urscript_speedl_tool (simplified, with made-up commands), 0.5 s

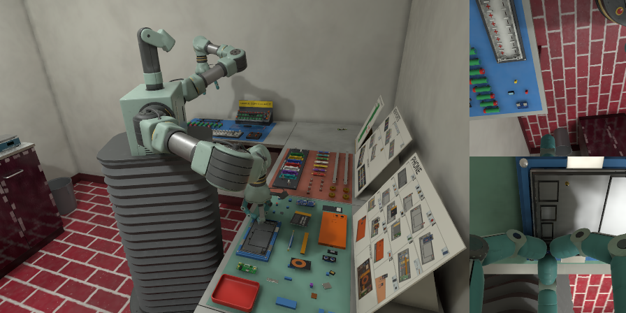R 46 627 828, 0 100 0, -77 0 -63, 6, tips 0 -10 132, 10 5 132, -10 5 132. L -191 328 1656, 0 100 0, 4 0 -100, 142, tips 0 82 147, 71 -41 147, -71 -41 147. Base. Camera 1450, -3 42 91, 100 6 0

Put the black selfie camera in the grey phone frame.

right: speedl(in_tool([-0.001, 0.000, 0.004, 0.00, 0.00, 0.00]), a=5)
right: rq_move(251)
right: set_thumb([0.000, 0.000, 0.000])
right: set_index([0.000, 0.000, 0.000])
right: set_middle([0.000, 0.000, 0.000])
left: speedl(in_tool([0.000, 0.000, 0.000, 0.00, 0.00, 0.00]), a=5)
left: rq_move(0)
left: set_thumb([0.000, 0.000, 0.000])
left: set_index([0.000, 0.000, 0.000])
left: set_middle([0.000, 0.000, 0.000])
set_base([0.000, 0.000, 0.000])
